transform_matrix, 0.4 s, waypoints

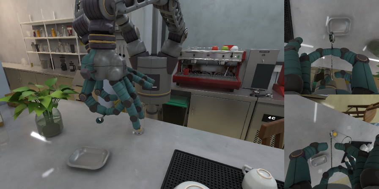R 715 -78 1121, -1 41 -91, 1 91 41, 22, tips 0 -28 208, 37 164 207, 0 22 210, -37 164 207. L 879 -76 1119, 0 -3 -100, 0 -100 3, 0, tips 0 13 208, 37 -124 232, 0 -9 211, -37 -124 233. Camera 1318 141 1362, -93 -17 -33, -19 98 1
right matrix: -1.000 0.007 -0.010 0.715 0.002 0.914 0.406 -0.078 0.012 0.406 -0.914 1.121; gripper: 0.022; thumb: 0.000 -0.028 0.208; index: 0.037 0.164 0.207; middle: 0.000 0.022 0.210; ring: -0.037 0.164 0.207
left matrix: 1.000 0.002 -0.003 0.879 0.002 -1.000 -0.031 -0.076 -0.003 0.031 -1.000 1.119; gripper: 0.000; thumb: 0.000 0.013 0.208; index: 0.037 -0.124 0.232; middle: 0.000 -0.009 0.211; ring: -0.037 -0.124 0.233

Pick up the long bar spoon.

right matrix: -1.000 0.003 0.001 0.716 0.004 0.911 0.411 -0.076 0.000 0.411 -0.911 1.119; gripper: 0.009; thumb: 0.000 -0.021 0.207; index: 0.037 0.165 0.207; middle: 0.000 0.015 0.210; ring: -0.037 0.165 0.207
left matrix: 1.000 0.003 0.001 0.878 0.003 -0.999 -0.042 -0.077 0.001 0.042 -0.999 1.119; thumb: 0.000 0.000 0.200; index: 0.037 -0.125 0.232; middle: 0.000 0.014 0.194; ring: -0.037 -0.125 0.232
